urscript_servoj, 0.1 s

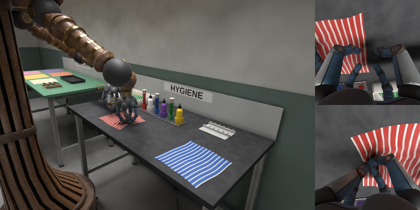R joints 79 64 -123 122 50 -79 18, 448 -311 16, 0 0 -100, 80 60 0, 0, tips 0 8 175, 16 1 171, 0 21 173, -13 3 175. L joints 17 57 -101 105 55 -89 38, 480 -102 59, 1 0 -100, -60 80 0, 62, tips 0 41 179, 41 0 178, 0 -41 179, -40 0 179. Torso joints 462. Base. Camera -206 -1243 529, 66 67 -33, 72 -70 2
servoj([1.3810, 1.1171, -2.1523, 2.1330, 0.8683, -1.3837, 0.3191]) # right
rq_move(255) # right
set_thumb([0.000, 0.008, 0.175]) # right
set_index([0.016, 0.001, 0.171]) # right
set_middle([0.000, 0.021, 0.173]) # right
set_ring([-0.013, 0.003, 0.175]) # right
servoj([0.3016, 0.9978, -1.7556, 1.8325, 0.9632, -1.5613, 0.6561]) # left
rq_move(174) # left
set_thumb([0.000, 0.041, 0.179]) # left
set_index([0.041, 0.000, 0.178]) # left
set_middle([0.000, -0.041, 0.179]) # left
set_ring([-0.040, 0.000, 0.179]) # left
set_torso([0.462])
set_base([0.000, 0.000, 0.0000])

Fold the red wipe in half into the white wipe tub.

servoj([1.3799, 1.1205, -2.1488, 2.1380, 0.8733, -1.3862, 0.3165]) # right
set_thumb([0.000, 0.031, 0.157]) # right
set_index([-0.004, 0.000, 0.156]) # right
set_middle([0.000, -0.008, 0.153]) # right
set_ring([0.021, 0.000, 0.149]) # right
servoj([0.2970, 0.9939, -1.7540, 1.8296, 0.9609, -1.5632, 0.6662]) # left
set_middle([0.000, -0.042, 0.178]) # left
